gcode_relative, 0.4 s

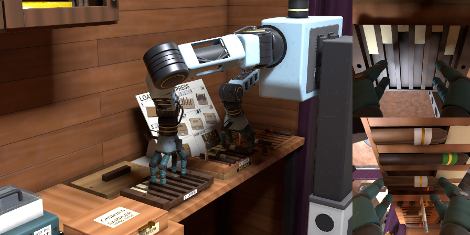R 307 -118 60, -1 -31 -95, 100 -1 0, 96, tips 19 -55 131, 19 57 131, -19 45 133, -19 -45 133. L 334 284 61, 0 0 -100, -1 -100 0, 86, tips 19 51 131, 19 -51 131, -19 -51 131, -19 52 131. Base. Camera -542 1417 617, 58 -78 -25, -80 -60 -1

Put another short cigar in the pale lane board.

T1 G91 G1 X-0.3 Y0.4 Z-6.1 A0.0 B0.0 C0.0 S81.5
T1 M100 (thumb) 0.0 -2.2 -0.4
T1 M100 (index) 0.0 5.7 -1.3
T1 M100 (middle) 0.0 5.1 -0.8
T1 M100 (ring) 0.0 -5.1 -0.8
